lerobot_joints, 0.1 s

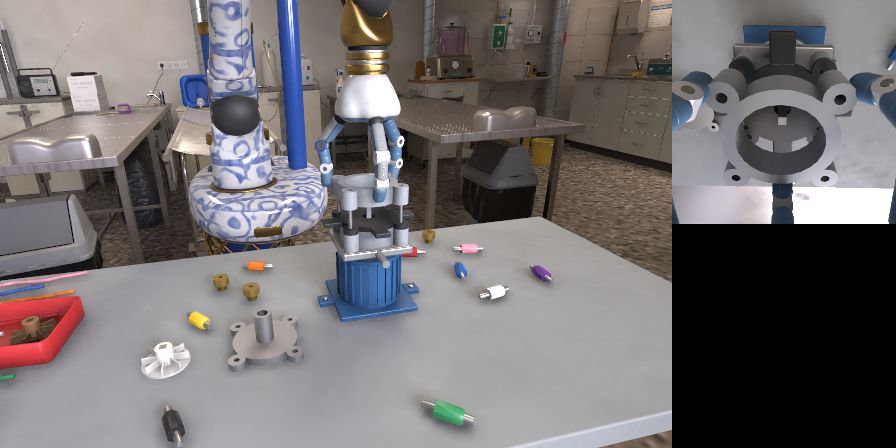R joints 0 26 30 92 -14 67 -27, 501 174 992, -1 -1 -100, 51 86 -1, 103, tips 0 -61 147, 50 28 147, -52 29 147. Torso joints 495. Base. Camera 1085 -8 1160, -91 21 -36, 23 97 -3
{"j1.pos": 0.4, "j2.pos": 26.3, "j3.pos": 29.8, "j4.pos": 91.5, "j5.pos": -14.1, "j6.pos": 66.7, "j7.pos": -26.9, "grip.pos": 72, "thumb_x.pos": 0.0, "thumb_y.pos": -61.1, "thumb_z.pos": 147.2, "index_x.pos": 50.4, "index_y.pos": 27.7, "index_z.pos": 146.8, "middle_x.pos": -52.3, "middle_y.pos": 28.6, "middle_z.pos": 147.0, "t1.pos": 494.6, "forward.pos": 0.0, "left.pos": 0.0, "turn_left.pos": 0.0}

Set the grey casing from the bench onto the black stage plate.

{"j1.pos": 0.3, "j2.pos": 26.5, "j3.pos": 29.7, "j4.pos": 92.2, "j5.pos": -14.3, "j6.pos": 65.7, "j7.pos": -26.8, "grip.pos": 62, "thumb_x.pos": 0.0, "thumb_y.pos": -33.9, "thumb_z.pos": 144.7, "index_x.pos": 16.1, "index_y.pos": 5.3, "index_z.pos": 139.8, "middle_x.pos": -17.2, "middle_y.pos": 5.7, "middle_z.pos": 140.0, "t1.pos": 494.7, "forward.pos": 0.1, "left.pos": 0.0, "turn_left.pos": 0.0}
